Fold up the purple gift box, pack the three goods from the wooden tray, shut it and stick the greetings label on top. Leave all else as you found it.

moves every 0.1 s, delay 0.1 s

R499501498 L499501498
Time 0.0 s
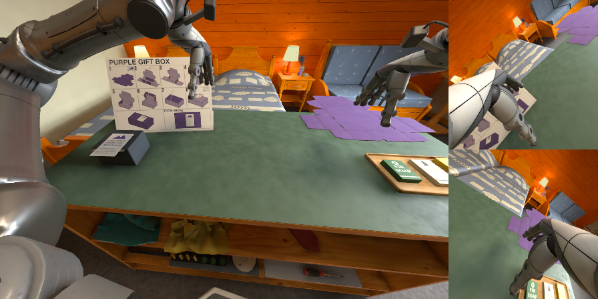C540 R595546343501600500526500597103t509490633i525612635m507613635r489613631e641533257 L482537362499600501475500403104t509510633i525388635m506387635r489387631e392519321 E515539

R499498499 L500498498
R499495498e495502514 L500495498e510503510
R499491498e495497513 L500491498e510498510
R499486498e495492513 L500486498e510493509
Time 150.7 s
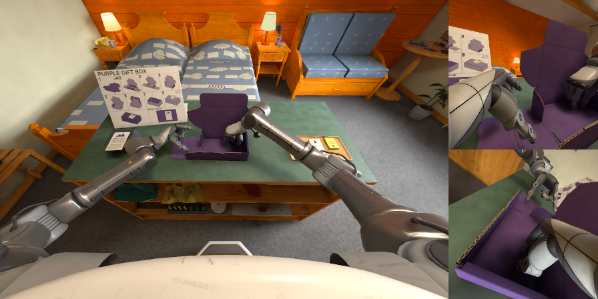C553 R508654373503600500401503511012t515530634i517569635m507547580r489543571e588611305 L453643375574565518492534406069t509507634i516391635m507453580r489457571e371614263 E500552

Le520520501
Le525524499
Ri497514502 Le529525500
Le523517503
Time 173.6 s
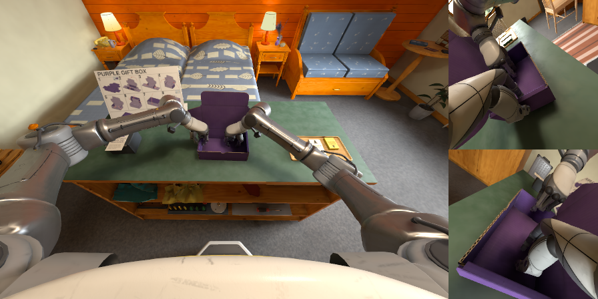C553 R509654373503600500401503510013t515530634i516571635m507547580r489543571e588611304 L468646369491600499401491492000t517459633i519439634m507451568r489454561e384581308 E500552

Ri497521502 Lt503468485i505527487
Lt503468485
Lt503468484
Lt503468484
L500500499500499502500t503468484
L501505499499499509500t503468484
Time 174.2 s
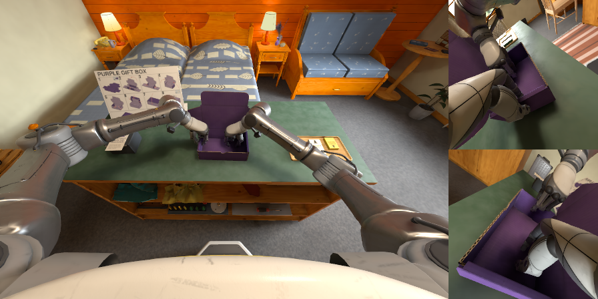C553 R509654373503600500401503510013t515530634i516571635m507547580r489543571e588611304 L468646369491600499401491492000t517459634i518440634m507452568r489453560e384581308 E500552

L502511499499500515500t502468484
L503514500499500518500t502467484
L502518500499500517500t502468484i505525487
Ri497519501 L500520500499500511500t503466484i505523488
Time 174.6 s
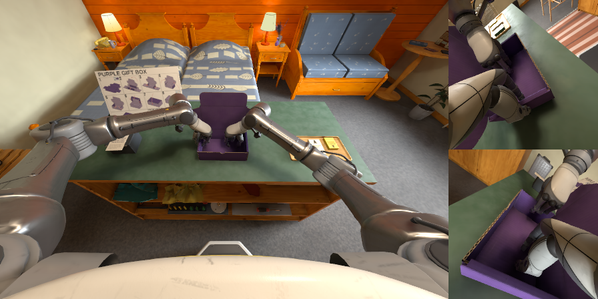C553 R509654373503600500401503511014t515530634i516573636m507547580r489543571e588611305 L468648370472596498404472491000t517462634i518442633m507452568r489453560e389580314 E500552

L497520499t504465484i505524488
L496520499499500501500t504464484
Ri497518501 L495519499498500500500t504464484
Lt504463484
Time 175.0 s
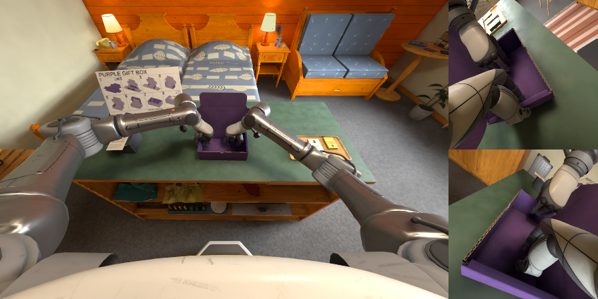C553 R509654374503600500401503511014t515530634i516573636m507547580r489543571e587611307 L469649371469595499405469491000t516464634i519445631m507452568r489453560e393580317 E500552

Ri498518501 Lt504463484i504521489
Lt505463484
Ri498517501 Lt505463484
Lt503475491i503514494
Ri498517502 L495517498t500494499i500503499
L494515499499500502500t500499500i500499500
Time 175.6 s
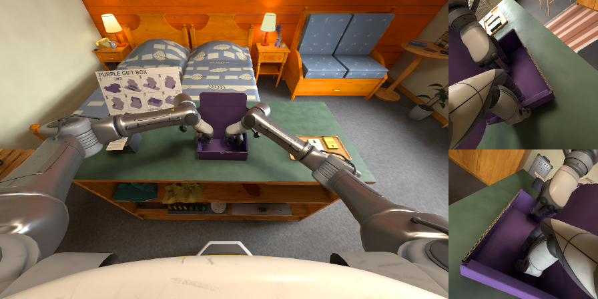C553 R508654374503600500401503511014t515530634i516573635m507547580r489543571e587611307 L469649371469595498405469492000t516465634i519446631m507452568r489453560e393580317 E500552

L494509499499500500500t500499500
Ri497517502 L494498498500500497500t500500499i500499500
L495492498501500493500
L495490498501500489500t499504500i500499500
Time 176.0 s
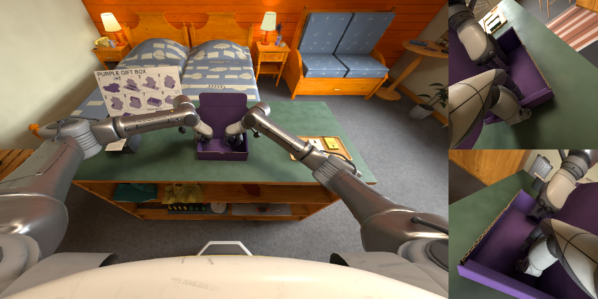C553 R508654373503600500401503510013t515530634i517572635m507547580r489543571e588611305 L468650369471596498405471492003t516466634i518442632m507451568r489453560e391580314 E500552

L495490498500500486500t499505500i499492502m500502503r500502504
L496491499500500484500t499504500i498487502m500500505r500503507
Ri497516502 L496494499501500482500i498488502m500501505r500503507e490507490
L497497499501500481500i499495501r500501506
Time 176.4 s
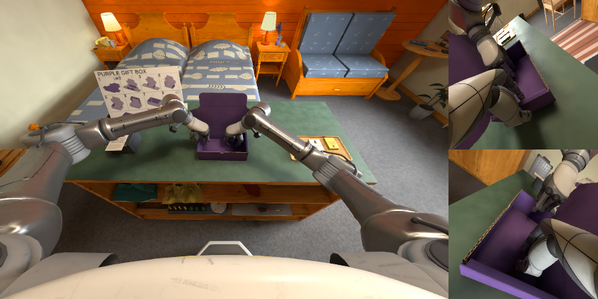C553 R509654373503600500401503510014t515530634i516573636m507547580r489543571e588611305 L468645369489599499401489492011t515471634i517434634m507453571r489455564e384581309 E500552

L498500500501500480500t500499500i500499501m500502505
Ri498515501 L499505500501499481500r500500503
L499510500501499485500
L500514499501500490500m499499502
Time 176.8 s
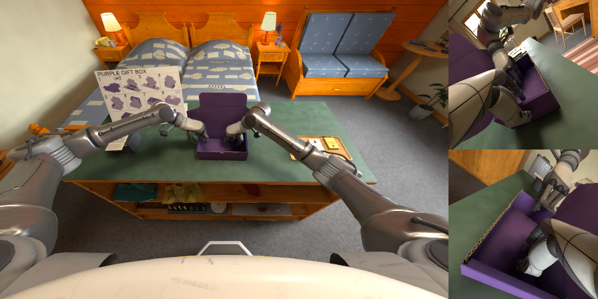C553 R509654373503600500401503511014t515530634i516573636m507547580r489543571e588611305 L469644369517599501402517492013t515471634i517428635m507454577r489456571e378587302 E500552

L500516500
Ri498515502 L500517499500500501500m500499503
Ri498514502 L499518499499500504500m500499504
L499517499498500505500
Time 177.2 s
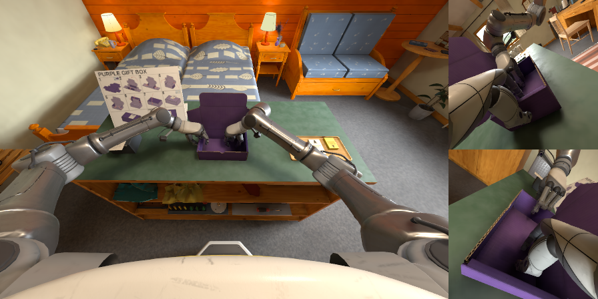C553 R509654373503600500401503511014t515530634i516573636m507547580r489543571e588611305 L470647370525597503403525492016t515473634i517428635m507453574r489457571e379591300 E500552

Ri499512501 L499516499498500505500t501496500
L498516499498500504500m500501508
Ri499512501 L498516498498500503500m500501510
Lt501496500m499501511
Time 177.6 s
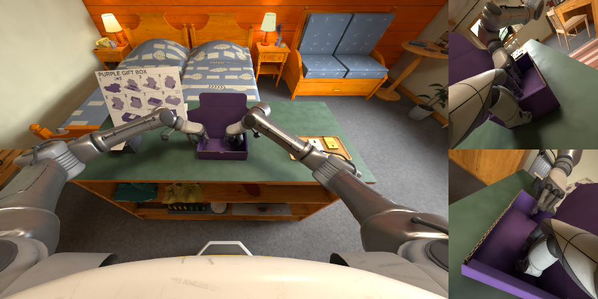C553 R509654374503600500401503511014t515530634i516573636m507547580r489543571e588611306 L469648371519598503402519492016t515472634i517429635m507452571r489457571e379590302 E500552

Lm499501512
Ri499512502 Lm499500513
Ri499511502 L498511498t501496499m500500514
L499498498m500499515
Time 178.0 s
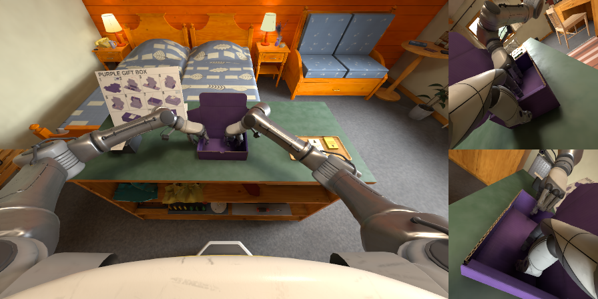C553 R508654374503600500401503511014t515530634i516573636m507547580r489543571e588611306 L469647371517598504402517492015t515471635i517429635m507453572r489457571e379589302 E500552

R500508498 L499482499t501496499m500499514e503487510
R500494498 L500464499m499498514
R501476498i499512501 L496453497m499500503
R500456497i500503500 L483459489m500501497
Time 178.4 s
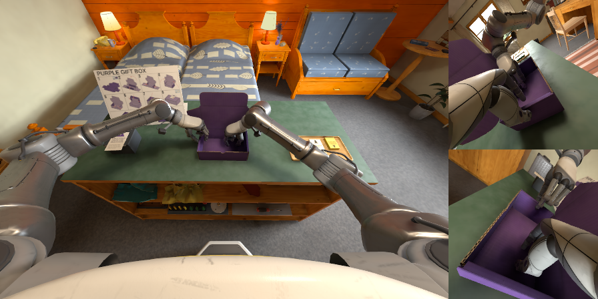C553 R509652372504600499401504511018t515530634i515581637m507547580r489543571e589610304 L469637368517598502402517492012t515468634i517428635m506452590r489457571e378583300 E500552

R501446495i501492499 L469471481t500502500m500501494
R505449493i501490499 L459482478499499500500m500501495
R514459490i500492499 L456489479499497500500
R529473483i500496499 L459495483499494500500t500501500m500501497
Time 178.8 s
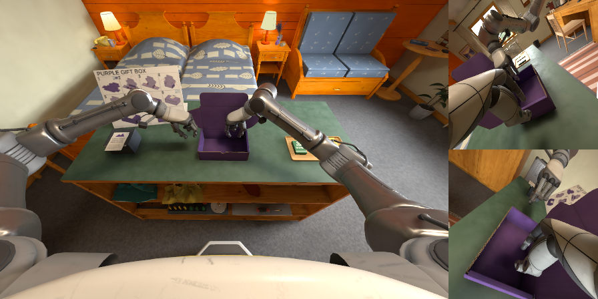C553 R511631371505600500401505511014t515530634i517574636m507547580r489543571e592603308 L457625362517599502402517491012t515469634i517429635m506453584r489457571e368575294 E500552

R542484478499501500500 L464499487499489501500t500501500e483489480
R547491477499503500500 L470502490498485502500m500500498e487489484
R545495480500507500500 L474503492498482502500
R541499485500512501500 L475504493498481502500m500499499
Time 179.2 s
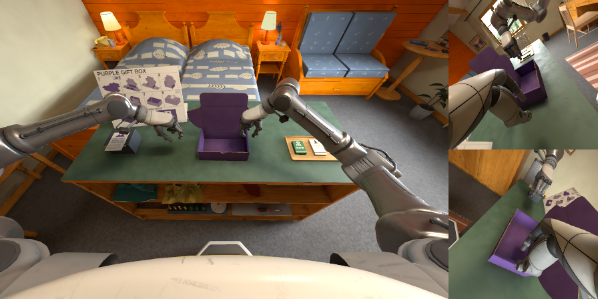C553 R527624363505600500401505514013t515530634i517572635m507547580r489543571e606600302 L443624357515599503405515474013t515470634i517429635m506454581r489457571e357569282 E500552

R538501489500516501500e522506476 L474504494499481502500
R536502491500519501500 L474504494499481502500
R535503492500519501500 L475504494499481501500
R535504492501519501500 L475503494499481501500
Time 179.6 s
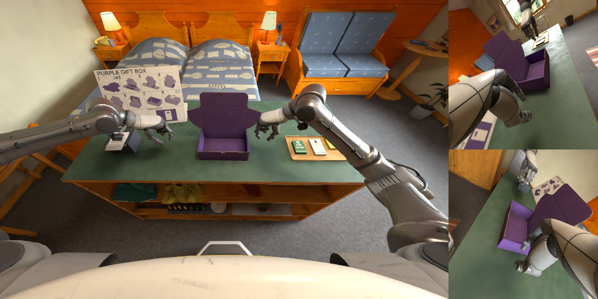C553 R543624359503600500407502537013t515530634i517572635m507547580r489543571e619602289 L432625355511599505415512448013t515470634i517429635m506453580r489457571e351564272 E500552

R535504492501520501500 L475504493499481502500
R535503491501520501500 L476504493499481502500
R535503492501519501500 L476503493499481502500
R535504492501519501500 L475503494499481502500
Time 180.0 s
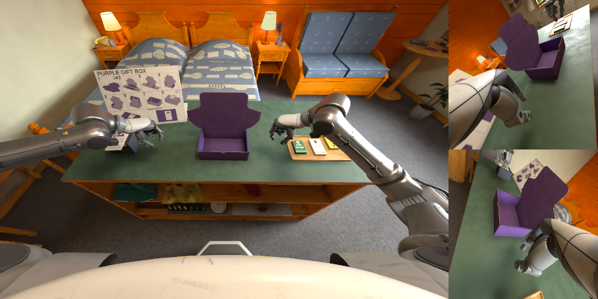C553 R558625356500600501421500562013t515530634i517572635m507547580r489543571e628604275 L422625354508600505432509427013t515470634i517429635m506453580r489457571e347561263 E500552

R534503492501519501500 L475504494499481502500
R535503492501520501500e504507478 L475505494499481502500
R534503492502520501500 L476504494500482502500
R535504491501519500500 L480503495500485502500
